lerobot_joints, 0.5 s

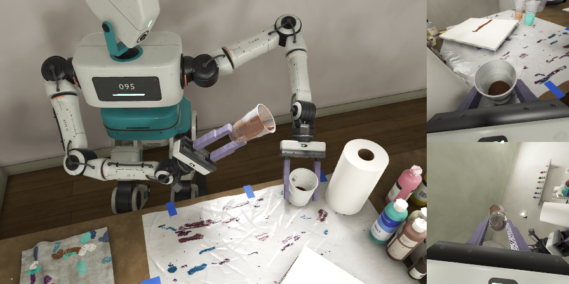R joints 53 -11 -75 77 39 31 -73, 380 322 1024, 6 75 66, -3 66 -75, 50. L joints 55 120 -77 118 -64 15 -23, 418 528 795, 79 -7 -61, -9 -100 0, 74. Torso joints 167. Camera 978 268 1652, -68 0 -74, 1 100 -1
{"right_j1.pos": 53.0, "right_j2.pos": -11.3, "right_j3.pos": -74.7, "right_j4.pos": 76.7, "right_j5.pos": 39.3, "right_j6.pos": 31.1, "right_j7.pos": -73.1, "right_grip.pos": 39, "left_j1.pos": 54.8, "left_j2.pos": 119.8, "left_j3.pos": -77.3, "left_j4.pos": 118.0, "left_j5.pos": -63.7, "left_j6.pos": 14.9, "left_j7.pos": -22.9, "left_grip.pos": 58, "t1.pos": 167.2}

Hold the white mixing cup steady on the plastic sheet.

{"right_j1.pos": 49.5, "right_j2.pos": -6.5, "right_j3.pos": -69.9, "right_j4.pos": 86.1, "right_j5.pos": 39.9, "right_j6.pos": 41.1, "right_j7.pos": -74.5, "right_grip.pos": 38, "left_j1.pos": 54.8, "left_j2.pos": 119.8, "left_j3.pos": -77.3, "left_j4.pos": 118.1, "left_j5.pos": -63.7, "left_j6.pos": 14.8, "left_j7.pos": -22.8, "left_grip.pos": 56, "t1.pos": 167.4}
